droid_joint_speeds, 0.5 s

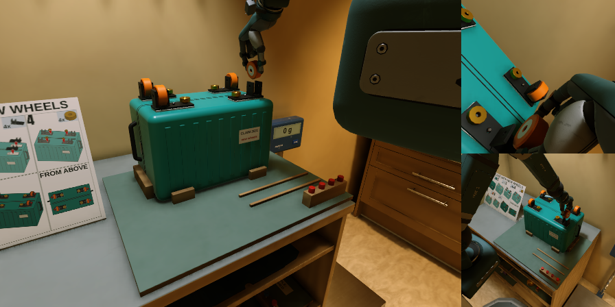R joints 21 32 113 -3 -15, 584 -199 327, -3 -15 -99, 99 -17 0, 28, tips 14 16 124, 15 74 126, 7 44 65. Torso joints 853. Base. Camera 57 334 399, 69 -60 -41, -65 -76 1

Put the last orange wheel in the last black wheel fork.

[0.00, 0.06, 0.00, -0.06, 0.00, 0.87, 0.000, 0.000, 0.000, 0.000, 0.000, 0.000, 0.000, 0.000, 0.000, 0.000, 0.000, 0.000, 0.000]
